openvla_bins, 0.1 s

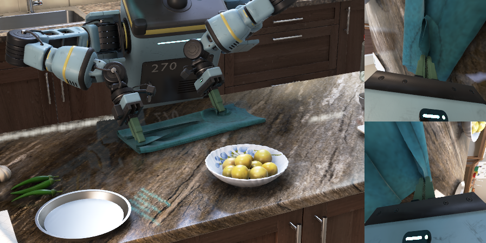R -119 50 1630, 37 88 -31, 34 -44 -83, 4. L 119 -40 1828, 35 91 -23, -37 36 86, 4. Base. Camera 1536, -3 -93 -37

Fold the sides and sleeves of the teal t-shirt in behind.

129 129 126 128 128 128 3 130 129 126 128 128 128 2 128 128 128
